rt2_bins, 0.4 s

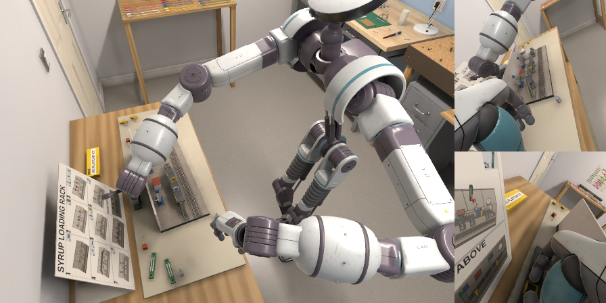R 830 -8 899, 0 0 -100, 2 -100 0, 7, tips 24 37 133, 27 75 135, 8 54 88. L 541 400 1082, 0 0 -100, -42 91 0, 51, tips 22 -22 153, 30 -93 155, 6 -94 155. Base. Camera 686 809 1958, -21 -64 -74, -95 31 -1

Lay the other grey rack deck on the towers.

0 128 127 140 128 128 128 255 128 128 128 128 128 128 128 128 125 128 128 128 128 128 128 146 128 128 128 128 128 128 128 128 128 128 128 128
